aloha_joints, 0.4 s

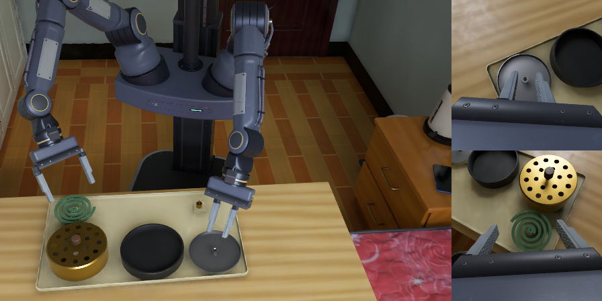R joints 4 47 -6 78 33 35 97, 657 -177 864, 43 47 -77, 74 -68 -1, 101. L joints -13 54 -30 77 51 21 118, 703 210 845, 60 -17 -78, -25 -97 2, 30. Torso joints 461. Base. Camera 1510 274 1798, -76 -6 -65, -14 99 7
[-0.227, 0.944, -0.524, 1.349, 0.893, 0.358, 2.064, 0.27, 0.066, 0.821, -0.109, 1.362, 0.569, 0.605, 1.694, 0.92, 0.461, 0.000, 0.000, 0.000]

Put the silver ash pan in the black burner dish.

[-0.201, 1.030, -0.515, 1.289, 0.901, 0.336, 2.068, 0.27, 0.080, 0.895, -0.105, 1.322, 0.573, 0.576, 1.674, 0.92, 0.461, 0.000, 0.000, 0.000]
